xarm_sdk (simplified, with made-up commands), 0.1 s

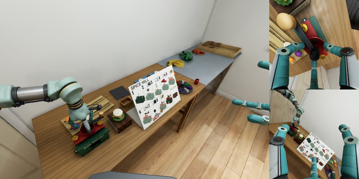R 361 -290 462, 44 90 -7, 90 -43 9, 142, tips 0 -82 147, 71 41 147, -71 41 147. L 428 280 159, 0 0 -100, -71 -70 0, 60, tips 0 38 146, 33 -19 147, -33 -19 146. Base. Camera 110 6 670, 77 6 -63, 7 -100 0
right.set_servo_cartesian([361.4, -290.2, 462.3, 126.5, -83.2, 117.6])
right.set_gripper_position(850)
right.move_thumb(0.0, -81.8, 146.7)
right.move_index(70.7, 40.8, 146.7)
right.move_middle(-70.7, 40.8, 146.7)
left.set_servo_cartesian([427.7, 280.2, 159.2, -179.9, 0.2, -45.5])
left.set_gripper_position(358)
left.move_thumb(0.0, 38.0, 146.4)
left.move_index(33.0, -19.0, 146.7)
left.move_middle(-32.8, -18.6, 146.5)
base.move(0.0, 0.0, 0.0)

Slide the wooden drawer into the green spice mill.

right.set_servo_cartesian([361.5, -290.3, 462.2, 126.2, -83.1, 117.9])
right.move_middle(-70.7, 40.8, 146.8)
left.set_servo_cartesian([428.2, 279.9, 192.9, -179.2, -0.4, -44.5])
left.set_gripper_position(471)
left.move_thumb(0.0, 51.0, 146.4)
left.move_index(44.0, -25.0, 146.7)
left.move_middle(-43.8, -25.6, 146.5)
base.move(0.0, -0.1, 0.0)
